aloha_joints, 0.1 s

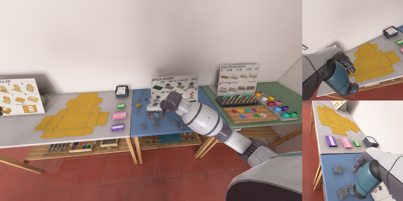R joints 35 44 -28 122 43 -72 11, 591 -184 107, -1 -1 -100, 84 54 -1, 27, tips 21 25 153, 22 91 155, 9 54 93. L joints 119 90 -92 121 75 -66 34, 589 478 394, 1 0 -100, -100 0 -1, 36, tips 21 -30 154, 30 -86 154, 5 -87 154. Torso joints 515. Base. Camera 169 -27 712, 69 -23 -69, -32 -95 0
[2.077, 1.576, -1.601, 2.103, 1.306, -1.151, 0.587, 0.30, 0.021, -0.030, 0.154, 0.030, -0.086, 0.154, 0.005, -0.087, 0.154, 0.606, 0.776, -0.484, 2.122, 0.755, -1.259, 0.184, 0.23, 0.021, 0.025, 0.153, 0.022, 0.091, 0.155, 0.009, 0.054, 0.093, 0.515, 0.000, 0.000, 0.000]

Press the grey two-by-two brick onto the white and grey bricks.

[2.076, 1.577, -1.601, 2.104, 1.307, -1.149, 0.588, 0.30, 0.021, -0.030, 0.154, 0.030, -0.087, 0.154, 0.005, -0.087, 0.154, 0.669, 0.706, -0.560, 2.054, 0.776, -1.240, 0.085, 0.23, 0.021, 0.025, 0.153, 0.022, 0.091, 0.154, 0.009, 0.054, 0.094, 0.515, 0.000, 0.000, 0.000]
